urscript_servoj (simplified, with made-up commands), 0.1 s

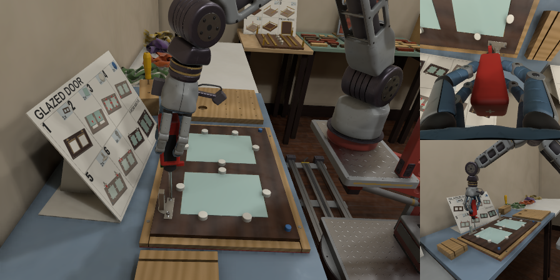R joints -32 32 85 -7 53 -62, 869 328 1008, 21 2 -98, -13 99 -1, 35, tips 18 -25 146, 18 26 145, -18 25 145, -18 -23 145. Torso joints 367. Base. Camera 800 875 1356, -3 -85 -53, -100 0 5
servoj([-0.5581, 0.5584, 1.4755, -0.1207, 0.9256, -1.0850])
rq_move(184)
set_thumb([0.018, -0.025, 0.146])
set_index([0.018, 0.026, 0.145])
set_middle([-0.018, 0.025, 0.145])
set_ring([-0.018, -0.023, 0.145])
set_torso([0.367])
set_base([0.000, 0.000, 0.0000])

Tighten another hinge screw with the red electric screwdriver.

servoj([-0.5576, 0.5675, 1.4866, -0.1214, 0.9078, -1.0819])
rq_move(214)
set_thumb([0.018, 0.004, 0.133])
set_index([0.019, -0.015, 0.126])
set_middle([-0.018, -0.014, 0.127])
set_ring([-0.018, 0.015, 0.127])
set_base([0.000, 0.000, -0.0001])
